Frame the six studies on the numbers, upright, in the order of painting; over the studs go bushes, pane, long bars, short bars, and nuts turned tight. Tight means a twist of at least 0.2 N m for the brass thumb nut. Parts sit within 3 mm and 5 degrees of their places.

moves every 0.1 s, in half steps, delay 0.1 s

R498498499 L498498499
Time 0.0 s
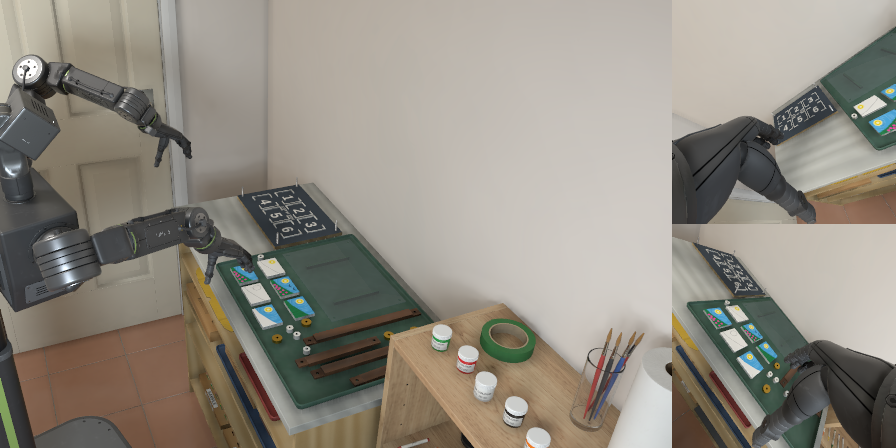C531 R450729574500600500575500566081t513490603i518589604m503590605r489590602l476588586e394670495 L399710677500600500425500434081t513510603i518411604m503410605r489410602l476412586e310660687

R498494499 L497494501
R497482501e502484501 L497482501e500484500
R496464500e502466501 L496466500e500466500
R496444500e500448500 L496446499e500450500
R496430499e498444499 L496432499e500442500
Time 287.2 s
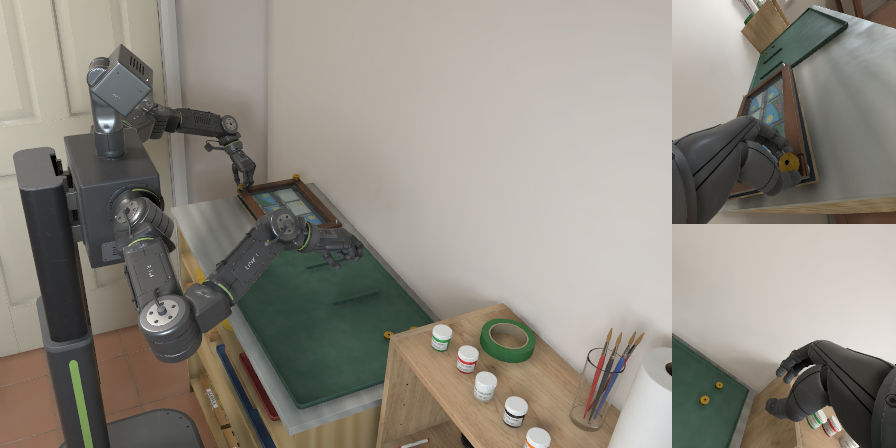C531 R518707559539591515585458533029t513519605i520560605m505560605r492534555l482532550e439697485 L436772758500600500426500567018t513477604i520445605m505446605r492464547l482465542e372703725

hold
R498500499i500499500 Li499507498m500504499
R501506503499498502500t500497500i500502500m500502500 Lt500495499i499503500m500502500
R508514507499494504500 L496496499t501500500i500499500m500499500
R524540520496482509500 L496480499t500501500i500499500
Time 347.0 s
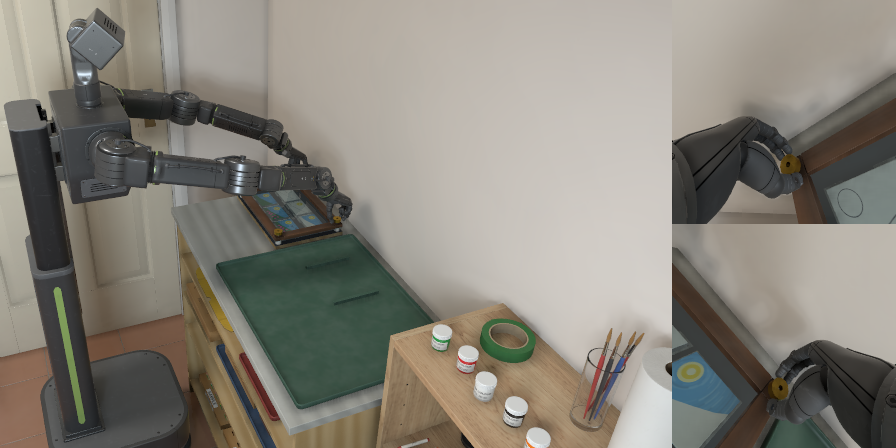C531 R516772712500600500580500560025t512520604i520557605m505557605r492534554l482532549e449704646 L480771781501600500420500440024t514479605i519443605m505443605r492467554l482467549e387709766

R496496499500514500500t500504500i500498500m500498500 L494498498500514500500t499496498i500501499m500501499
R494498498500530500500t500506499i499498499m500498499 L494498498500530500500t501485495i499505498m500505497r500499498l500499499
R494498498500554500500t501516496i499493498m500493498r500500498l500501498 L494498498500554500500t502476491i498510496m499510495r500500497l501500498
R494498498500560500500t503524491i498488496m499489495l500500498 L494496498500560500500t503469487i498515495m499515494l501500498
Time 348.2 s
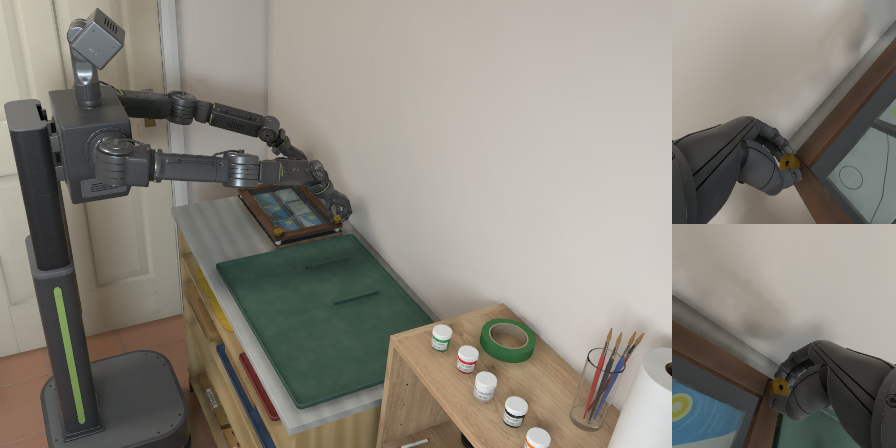C531 R516772712500600500595500530018t512524604i520554605m504555605r492534550l482533545e448702649 L480772781500600500405500470018t515476604i520446605m505445605r492467549l482467544e384710769

R498496499500468500500t500499500i500501500m500501500l500500501 L498498499500468500500t501500500i500500499m500500499l500500501e512492485
R496498499499448502500m500501500 L498498499500450500500t501500500i500499500m500499500
R496498499500440500500t500499500i500502500m500502500 L498498499500440500500t501501500i500498500m500499500
R497498497500452500500t500499500i500503500m500502500 L496498499500452500500t501501499i500498500m500498500
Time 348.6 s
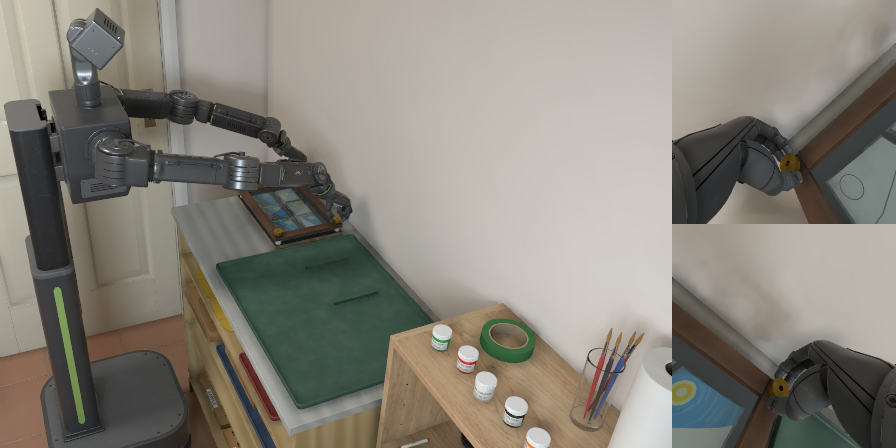C531 R516772713499600500587501550021t513522604i520556605m504556605r492534551l482533546e448703647 L480772781500600500413500450022t515478605i520444605m505444605r492467551l482467545e386709767

Rt500497500i500504500m500504500 Lt501504500i500495500m500496500r500500501l500500501
R497498497501488498500t499497500m500502500 Lt499505499r500500503l500500502
Rt499497499 Lt498503500i500497500l500500503
Rt499499500 L496498499500498500500r500499503l501500503
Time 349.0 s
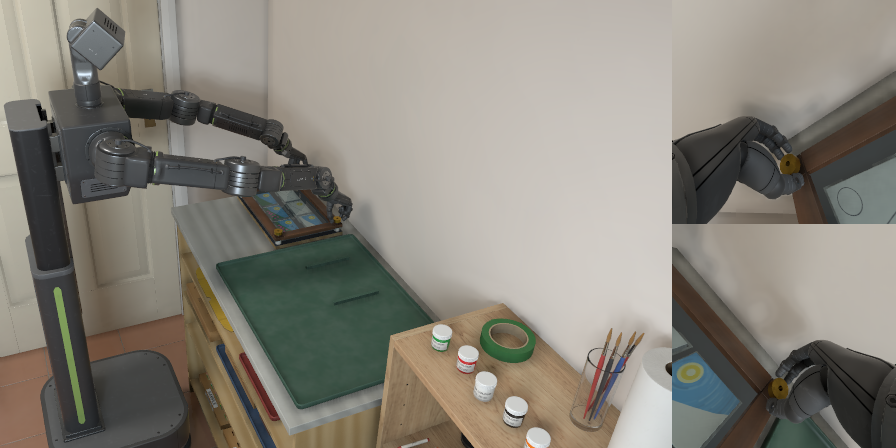C531 R516772713500600500580500560028t512519604i520559605m504559605r492534551l482533546e449705645 L480772781500600500420500440030t515483604i520439605m505440605r492467553l482467547e387708766

Rt500499500i500501500m501500500r500500502l500500501 Lt498500500m501499500r500500502
Rm501501500
Rl501499502 Lr500500501l500500501
R496496499500502500500t501504500i500496500m500496500r500500503l500500503 L496498499500502500500t500496500i500503500m500504500
R496496499500506500500l500500503 L496498499500506500500
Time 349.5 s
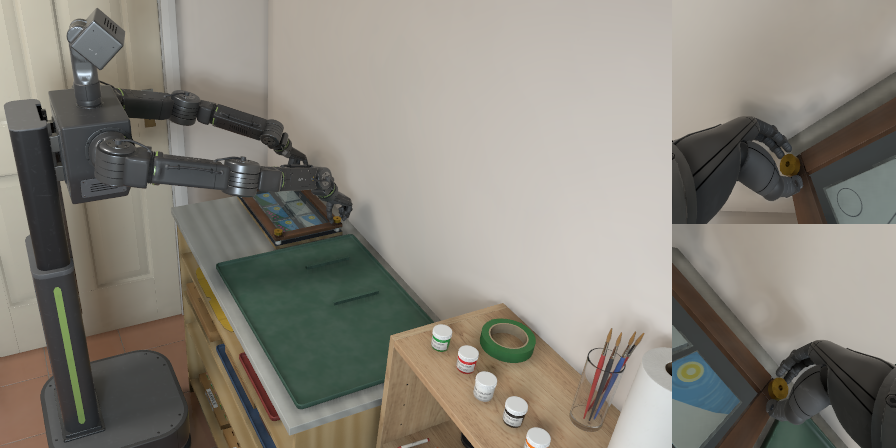C531 R516772712500600500580500560029t512518604i520560605m505560605r492533553l482532548e449705645 L480772781500600500421500439030t513482604i520439605m506439605r492467555l482467550e388708765

R496496499500510500500i500495500 L496498499500510500500i500503500m500504500
R494498498500514500500t500499500i499500500m500501500e498490512 L494496498500514500500t500497500i500503500m500504500
R494498498500530500500t501508498i499497499m500497499r500500499l500500499 L494496498501530498500t499497500i500503500
R494498500500552500500t502520494i499492497m500492497r500500498l501500498 L494498498501554498500
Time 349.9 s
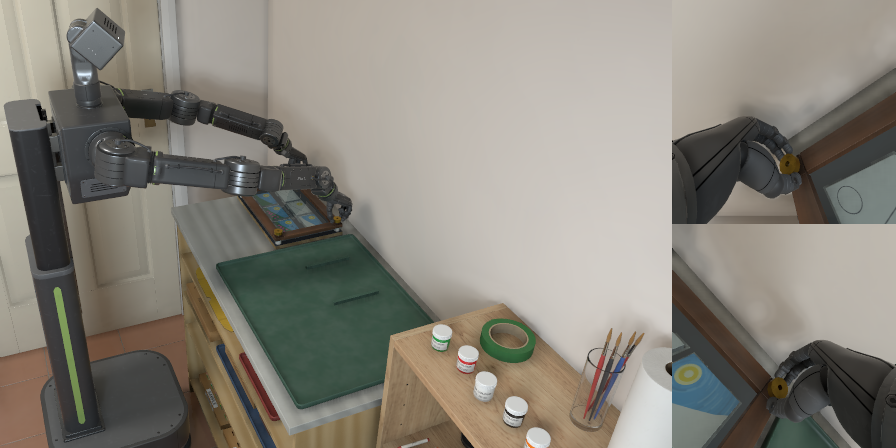C531 R516772712500600500583500556023t513520604i520556605m505557605r492533556l482533550e449703646 L480772781500600500417500444022t513479604i520443605m505444605r492467555l482467550e387708766

R494496498500560500500t503532487i498485495m500485494r500500497 L494498498501560498500t500496499i499501500m500503499
Rt504531487i498484495m499485494l501500498 L496498499501546498500t501485496i499506499m499508497r500499498l500500498
R496496499501524498500m499484493r500500498l501500498 Lt502476491i498511497m499513494r500500497
Rt505531486i498484495m499483493r500500498 Lt501478492m500512495l501500498
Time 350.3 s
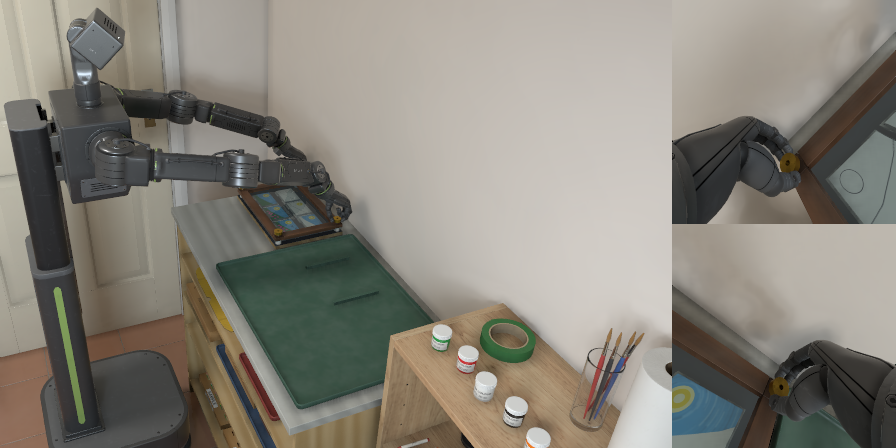C531 R516772712500600500595500532017t512524604i520554605m505555605r492533553l483533548e448701650 L480772781500600500405500468019t514476604i520445605m505446605r492466554l482467549e384710769

R497496497t505530487i498486495m500485493r500500498l500500498 L497496497500502500500t501477492i498511497m500512495r500500498l501499498
Rt504526490i498488496m500487495r500500498l500500498 Lr500500498
Rt503520493i498491497m500490496r500500498 Lt501478492i499510497r500500498l500500498
Rt502512497i498495499m501494498r500500498l500500498 Lt500480493i499509497m500511496r500500498l500500498
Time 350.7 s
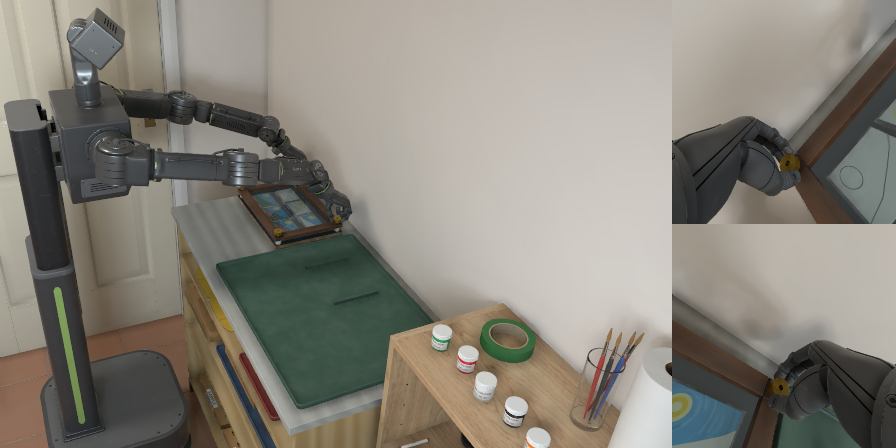C531 R516772712500600500595500530017t512524604i520553605m505554605r492533550l483533545e448701650 L480772781500600500405500470017t514476604i520446605m505446605r492466551l482466546e384710769

Rt502506498i499498499m501497498r500500498 Lt500483495i499507498m500509497r500500498
Rt502505499i499498499m500498499r499501499l500501499 Lt500485495i499506498m500508497r500500498l500500498
Rt502504499i500499499 L495496496t499487496i499505498m500507497r500499498
Rt502508498i499496499m500495498r499502500l500501501 Lt499488497i500504499l500499498
Rt502515496i499493498m500492497 Lt499489497
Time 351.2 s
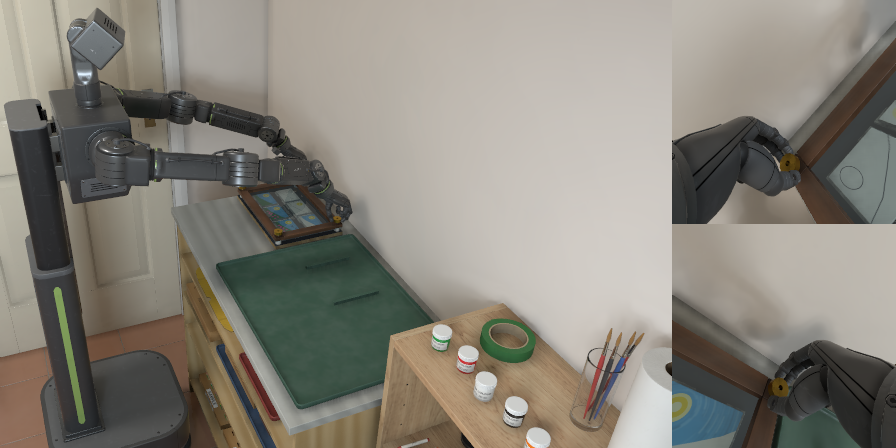C531 R516772712500600500595500530020t513523604i520555605m505555605r491534549l482534544e448701650 L480772781500600500405500470018t513476604i520445605m505446605r492466548l482466544e384710769

Rt503523492i499489497m500489496l500501500 Lt499486496i499506499m500508497r499499499
Rt503524491m499489495r500501499l500501499 Li499506498
Ri498489496m499488495
R496496499500498500500t502518495i498492498m500491497 L497498497500498500500t500490497i499505499m500506498
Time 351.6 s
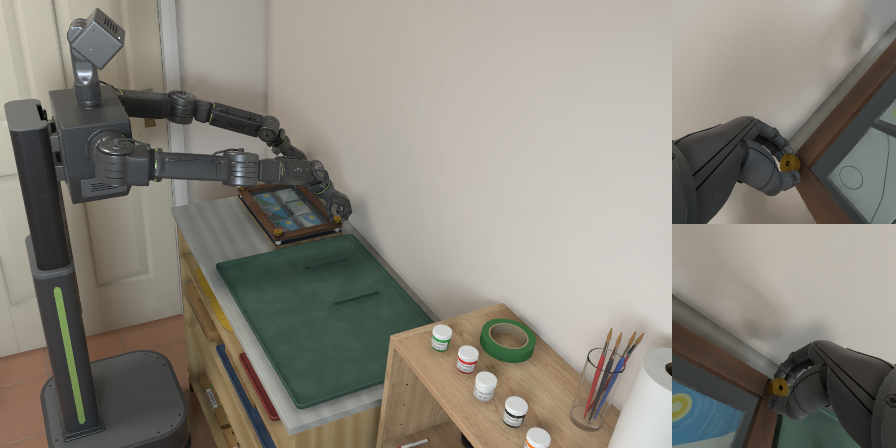C531 R516772712500600500595500530017t513524604i520553605m505554605r491536548l482535544e448701650 L480772781500600500405500470018t513476604i520445605m505445605r491465547l482465543e384710769

R497496497500486500500t501506499i499497499m500497499 L497496497500484500500t500497499i500501500m500502499
R497498497500468500500t500499500i501501500m501501500r500499501l500500501 L499496497500468500500t500501500i500499500m500499500
R496498499500450500500t500499500i501501500m500502500 L499496497500450500500t500501500i500499500m500499500e521490478
R496498499500440500500t499499500i500502500m500502500 L499496497500440500500t500502500i500498500m500498500
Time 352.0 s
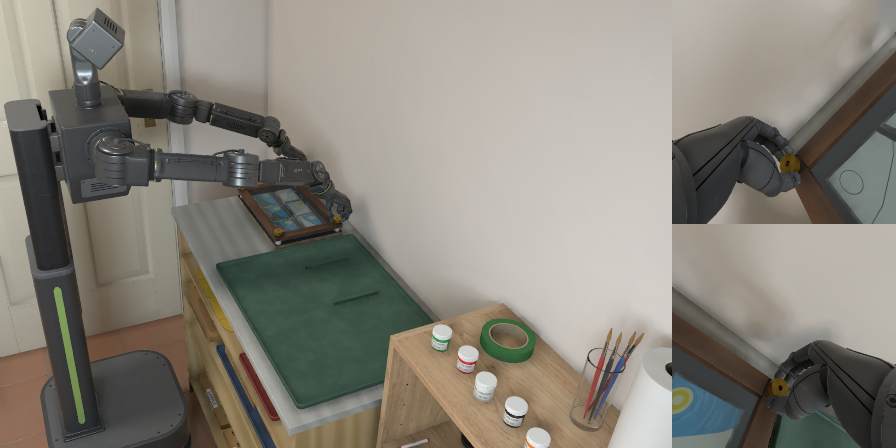C531 R516772712500600500591500542021t513522604i520555605m505556605r491535549l482535544e448702648 L480772781500600500409500458022t512478604i520444605m505444606r491465547l482465543e385709768

R497498497500452500500t499498500i500502500m500503500 L496496499500452500500t501502500i500497500m500498500
Rt499497500i500504500m500503500 L496498499502470501500t501504500i500496500m500496500
Rt499497499i500503500
Rt500498500i500503500m500502500r500500502l501499501 Lt500502500r500500501l500500501
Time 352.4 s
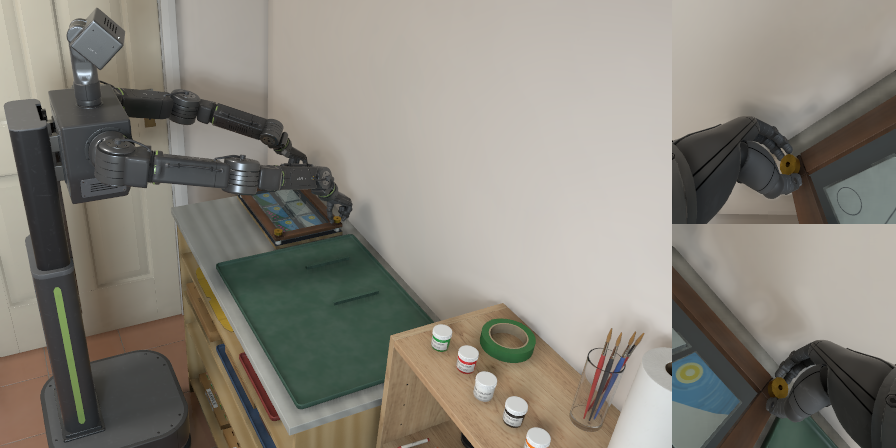C531 R516772712500600500580500560027t513519604i520558605m505559605r491535549l481535544e448704646 L480771781500600500420500440029t513481604i520440605m505440606r491465547l482465543e388708765

R494496500500498500500l501499503 L496498500r500500503l500501503
Rm500501500l500500503 Lr500501503l501502504
Ri500501500m500501500r500500502 Lr500501505l501501504
Rl500500501 Ll500500503
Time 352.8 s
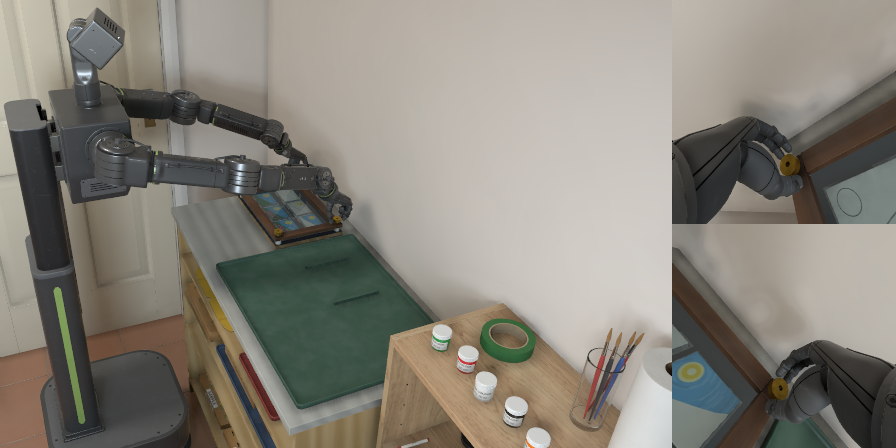C531 R516772712500600500580500561030t513518605i520560605m505560605r492535551l482534547e448704646 L480771781500600500421500439030t513482604i520440605m505440606r491466550l482467546e388708765

Rr500500502l500500501 Lr500500504l500500503
Lr500500502
Rr500500502l500500501 Lr500500502
L496500500
hold
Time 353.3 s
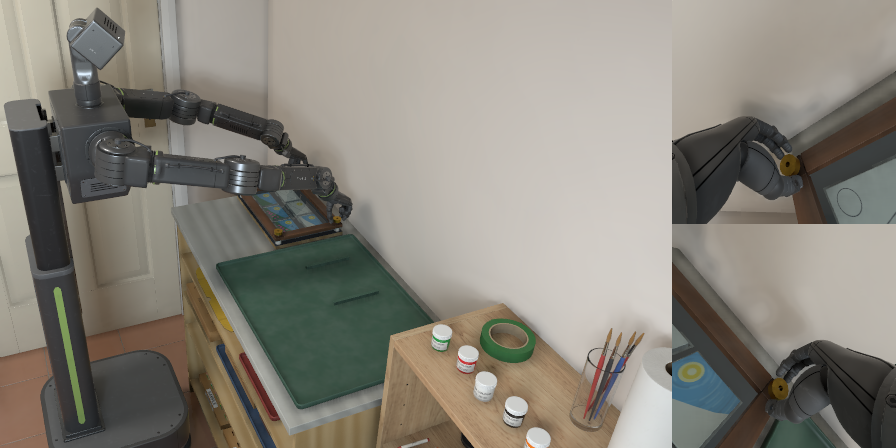C531 R516772712499600500579500561030t513518605i520560605m505561605r492534554l481534549e448704646 L480772781500600500421500439030t513482604i520440605m505440606r491466555l482467549e388708765

Rr500500501
hold
hold
R496498499501504498500t500505500i500496500m500495500r500499501l501499501 L496496499500504500500t500495500i500505500m501506499
R496498499501508498500 L496496499500508500500
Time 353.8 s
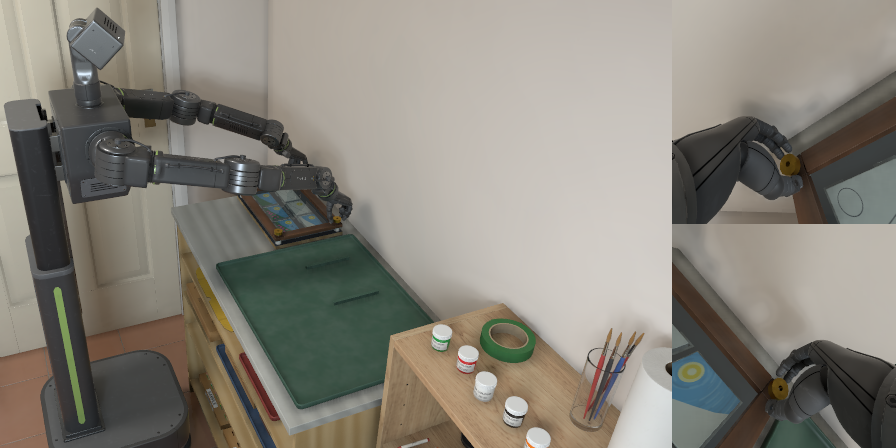C531 R516772712499600500580500561030t513518605i520560605m505561605r492534555l481534549e448704646 L480772781500600500421500439030t513482604i520440605m505440606r491466555l482467550e388708765

R496498499501514498500t500505500i500495500m500495500 L494496498500512500500i500505500
R495496496500520500500i499499500m500499500 L494498498501520498500t499500500i499500500m499500500
R494498498500542500500t501514496i499495499m500495498r500500498l500500499 L495498496498542499500t500491498i499503499m499503499r500500499
R494498498500560500500t502525491i498490497m499490496l500500498 L495498496498560499500t501482494i499508497m499508497r500500497l500500498
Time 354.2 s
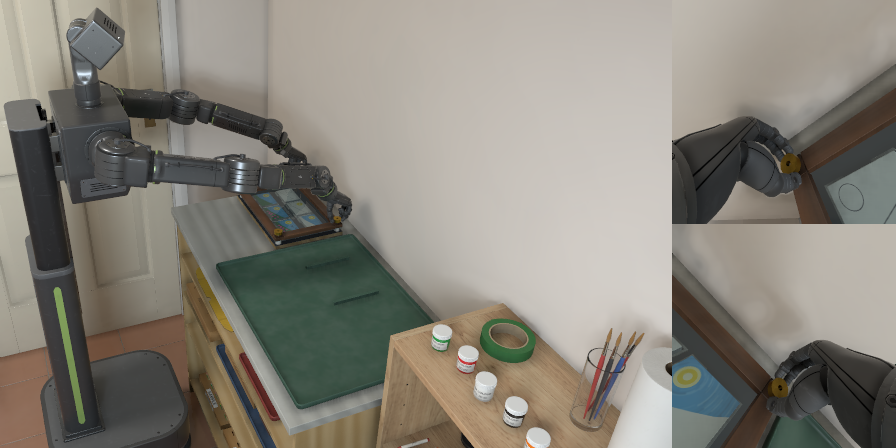C531 R516772712500600500584500554022t513521605i520556605m505556605r492533556l482533550e449703646 L480772781500600500416500446022t513479604i520444605m505444605r491466555l482467550e387708766

R496496499501554498500t503525490i499489496m499490495r500500497 L496498499499554497500t502480493i499510497m500509496l501500498
R496496499t505526489i498488496m499489495l501500498 L496496499501534498500t502480492i499512496m500510495
Rt505529487i498487495m500488494r500500498l501500498 Lt502480493m500510496r500500498l501499498
Rt506530486i498486495m500487494r500500498 Lt502478492i498514496m500511496r500500498
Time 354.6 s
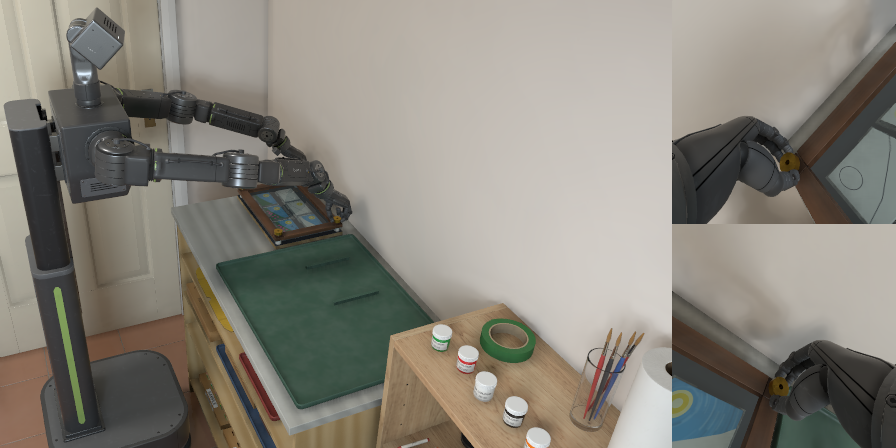C531 R516772712500600500595500530017t511525604i519555605m504554604r492533552l483533547e448702649 L480772781500600500405500470017t513475604i520444605m505446604r491466552l482467547e385709769

R498496499500502500500t506529487m500488495r500500498l500500498 Lt502477491r500500498l500500498
Rt505526488i499488495m500489495r500500498 Lt502475490i498515495m500512495r500500498l500500498
Rt505524490i499489496m500491496r500500498l500500498 Lr500500498
Rt504521492i499491497m500493497r500500498 Lt502477491i498514495r500499498l500500498
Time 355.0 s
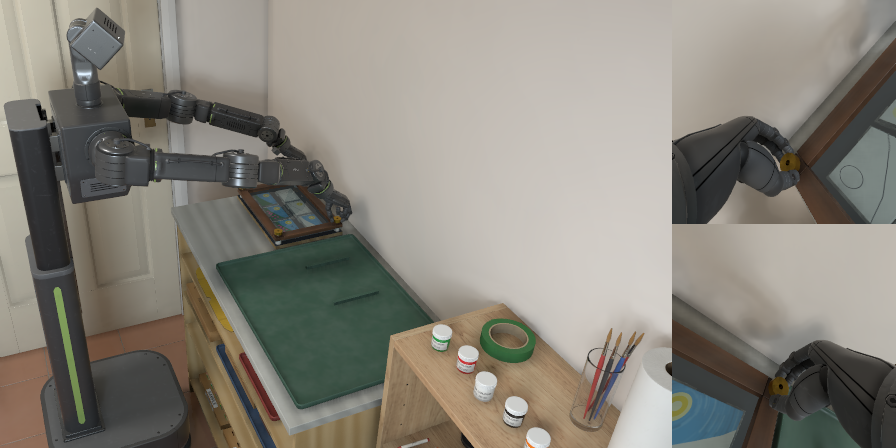C531 R516772712500600500596500529017t511524604i520554604m504553604r492533550l482533545e448702650 L480772781500600500405500470017t512475604i521445605m506446604r492466550l482466545e385709769

Rt504520493i499492498r500501498l500501498 Lt503479492i497512496m499510496r500499498l500499498
R496496499500492500500t502510497i499496499m500497499r500500499l500501500 L497498497500492500500t501489497i498506498m500505498r500500499l500500499
R496496499500476500500t500501500i500499500m500499500r500500501l500500501 L499498497500478500500t501500500i501500500m500501500r500501501l500500501
R496496499500458500500t500499500i500501500m500501500e503504486 L498498499500460500500t500501500i501499500m500499500
